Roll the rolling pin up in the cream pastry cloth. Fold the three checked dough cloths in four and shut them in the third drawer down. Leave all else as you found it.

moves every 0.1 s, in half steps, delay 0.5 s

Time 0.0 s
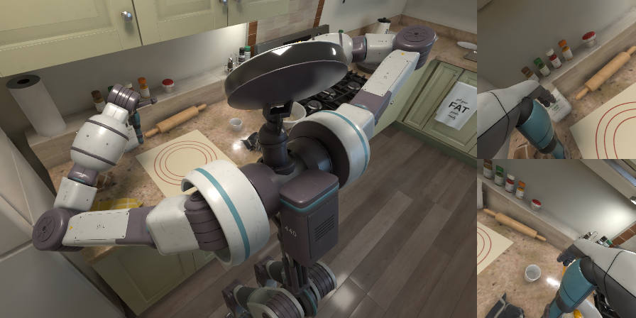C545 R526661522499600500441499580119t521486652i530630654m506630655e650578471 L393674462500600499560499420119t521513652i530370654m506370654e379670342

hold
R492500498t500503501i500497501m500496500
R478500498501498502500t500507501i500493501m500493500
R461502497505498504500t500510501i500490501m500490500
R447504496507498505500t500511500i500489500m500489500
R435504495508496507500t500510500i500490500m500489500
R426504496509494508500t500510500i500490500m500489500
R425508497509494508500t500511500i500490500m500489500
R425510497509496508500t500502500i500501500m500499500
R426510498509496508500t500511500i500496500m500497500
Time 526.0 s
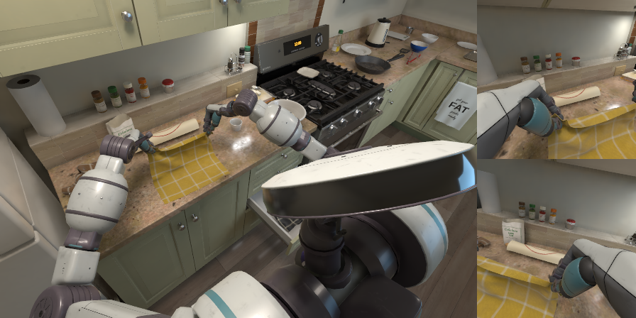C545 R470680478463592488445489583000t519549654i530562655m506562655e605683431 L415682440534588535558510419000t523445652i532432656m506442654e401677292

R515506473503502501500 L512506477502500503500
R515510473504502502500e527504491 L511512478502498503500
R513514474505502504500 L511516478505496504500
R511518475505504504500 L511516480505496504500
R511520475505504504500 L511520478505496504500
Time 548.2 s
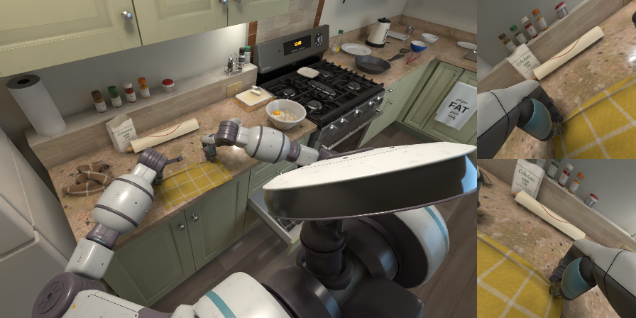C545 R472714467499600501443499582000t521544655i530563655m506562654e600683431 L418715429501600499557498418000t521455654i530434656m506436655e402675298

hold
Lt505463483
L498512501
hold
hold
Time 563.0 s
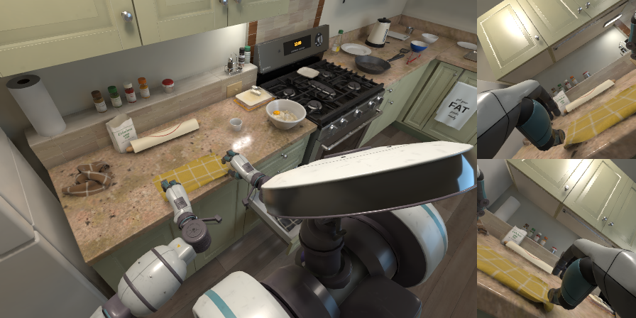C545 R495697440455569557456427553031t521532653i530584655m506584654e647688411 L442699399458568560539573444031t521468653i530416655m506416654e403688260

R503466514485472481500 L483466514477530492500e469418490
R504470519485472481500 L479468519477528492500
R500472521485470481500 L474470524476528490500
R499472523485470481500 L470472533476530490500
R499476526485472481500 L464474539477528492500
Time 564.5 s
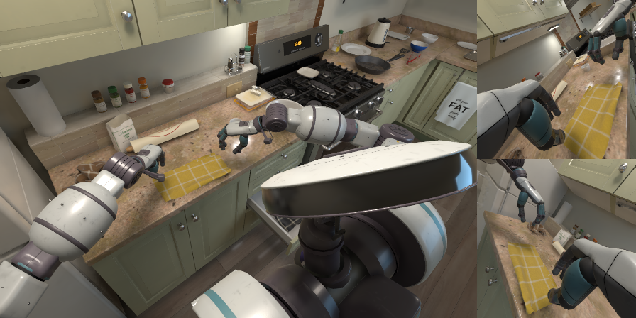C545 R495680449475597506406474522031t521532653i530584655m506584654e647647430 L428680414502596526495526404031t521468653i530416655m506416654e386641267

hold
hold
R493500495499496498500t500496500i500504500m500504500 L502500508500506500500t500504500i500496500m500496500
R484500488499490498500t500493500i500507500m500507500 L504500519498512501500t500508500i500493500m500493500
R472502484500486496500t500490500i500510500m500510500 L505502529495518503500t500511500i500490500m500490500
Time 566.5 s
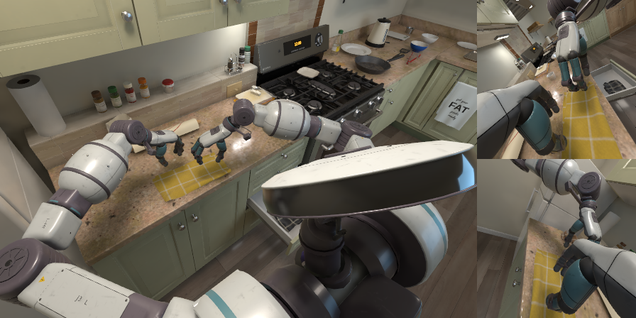C545 R473686435490599498403490477053t521521653i530594655m505594654e615655441 L437686436505600507442508419053t521479653i530406655m506405654e393642304

R476532490506484499500 L522538522498520504500e529508543
R484524493504488500500 L518526515499514503500
R490512494 L508510507
L503506501
R500500500
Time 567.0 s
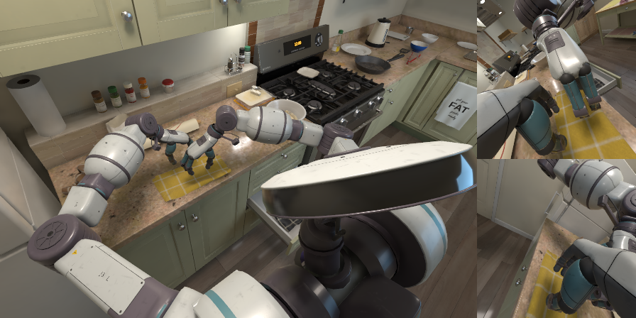C545 R463695431494600503411496455053t521521653i530594655m505595654e600659442 L444696445502600501421502438053t521479653i530406655m506405654e402646322

hold
hold
R501500502500498500500
hold
R500502500 L500502500
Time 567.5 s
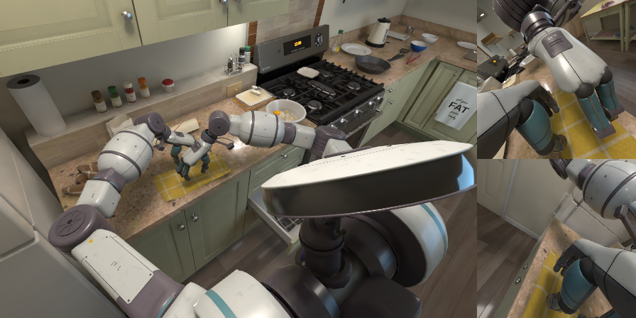C545 R459701430494600506415498447053t521521653i530594655m505595654e595662441 L448702449500600500415500447053t521479653i530406655m506405654e407648329

R499508498 L500506500
R501516497 L498514501
R502522499e504502500 L499522503
R502526499 L499526503
R502528499 L498528504
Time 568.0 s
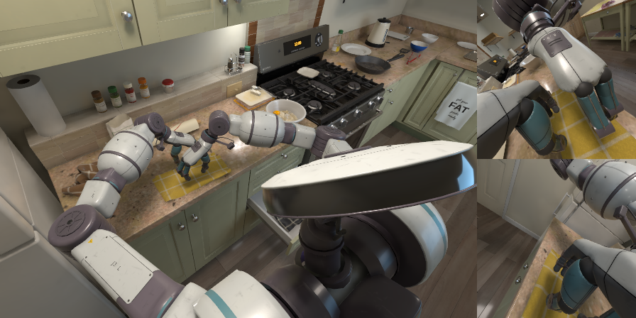C545 R459701430494600506416498446053t521521653i530594655m505595654e595662441 L448702449500600500415500447053t521479653i530406655m506405654e407648329

R502530499 L497528502
R502526499 L498528501
R501522497 L499524503
R501518497 L499518503
R500512500 L498510501
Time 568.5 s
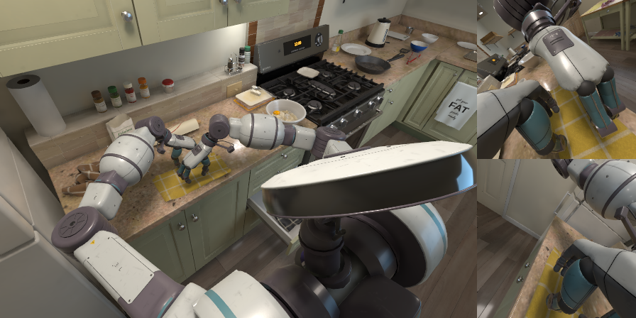C545 R460707429494600506416498447053t521521653i530594655m505595654e595663441 L447708449500600500415500447053t521479653i530406655m506405654e408651329

hold
hold
hold
R500502500 L500502500
R500506500 L500506500
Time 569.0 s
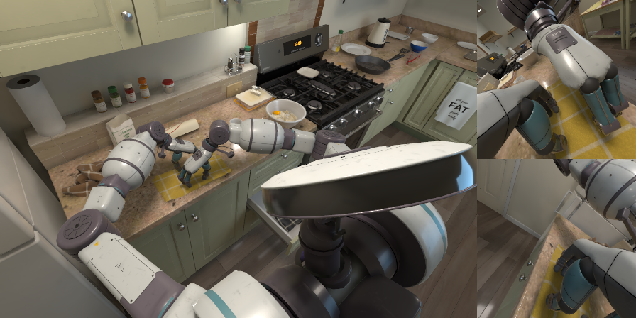C545 R460712429494600506416498446053t521521653i530594655m505594654e596666440 L447713450501600500415500447053t521479653i530406655m506405654e409654329

R500508500 L500510500
R500508500 L500510500
R498508501 L500510500
R498510501 L500510500
R500510500 L500510500
R501512502i500501500 L500508500
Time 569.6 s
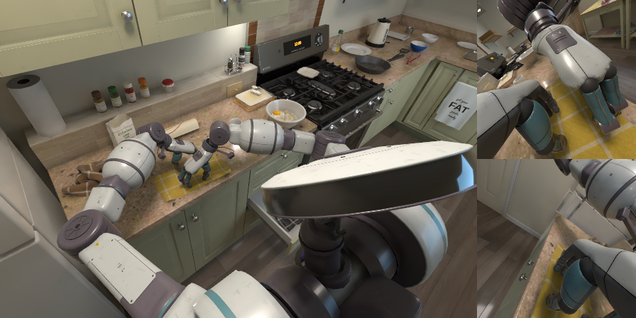C545 R460713429494600506416498446053t521521653i530594655m505595654e596666440 L447714450500600500415500447053t521479653i530406655m506405654e409655329

L500510500
L498510501m500499501
Ri500501500 Lt501499501
Lt502499501
Ri500502500 Lm500498501
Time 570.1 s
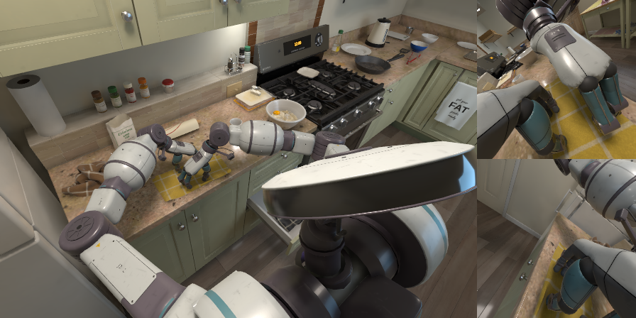C545 R460714429494600506416498446053t521521653i530594655m505595654e596667439 L447716450500600500415500447053t521479653i530406655m506406654e410656329

Rt501503500i500497500m500497500 Lt501496500i500503500m500503500
R499510503t501505500i500496500m500496500 Lt501494500i500505500m500505500
Rm500496500 L498510501
Ri500496500m500496500 Li500505500m500505500
Rt500504500i500496500m500496500 Lt501494499i500505500m500504500
Rt500504500i500496500m500496500 Li500505500m500504500
Rt500504500i500496500m500496500 L498508501t500495500i500505500m500504500
Rt500505500i500496500m500496500 L498508501t500496500i500505500m500504500
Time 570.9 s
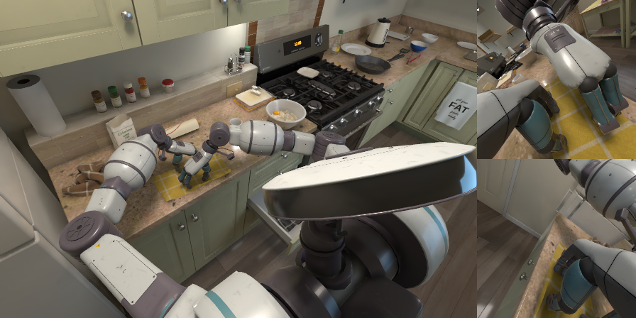C545 R460714429494600506416498446049t521523653i529593654m506592654e596667440 L447716449500600500415500447048t521478654i530409655m506409654e410656329

Ri500496500m500496500 Lt500496500i500505500m500504500
Rt501505500i500496500m500496500 L498510501t500495500i500505500m500504501
Rt501505500i500496500m500496500 Lt500495500i500505500m500504501
Rt501506500i501496500m500496500 Lt500495500i500505500m500504500
Rt501506500i501496500m500496500 Lt500495500i500506500m500505500
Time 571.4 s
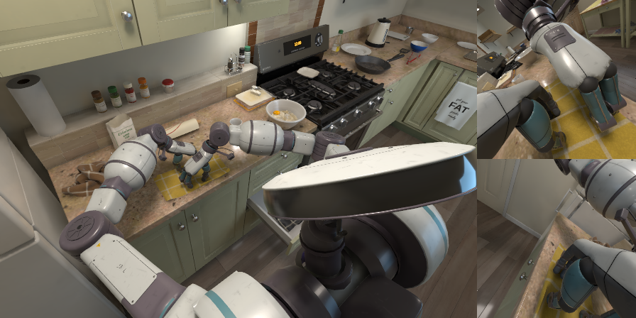C545 R460714429494600506416498447042t521525653i529589654m506586654e596667440 L447716450500600500415500447036t521472653i530416655m506415654e410656329

R498510501t501506499i500496500m500496500 Lt501495500i500506500m500505500
Rt501507499i500496500m500496500 L498512501t501495500i500506500m500504500
Rt500506500i500496500m500496500 Lt501495500i500506500m500505500
Ri500496500m500496500 L498510501t500494500i500506500m500505500
R502510503t500503500i500496500m500496500 Lt500494500i500506500
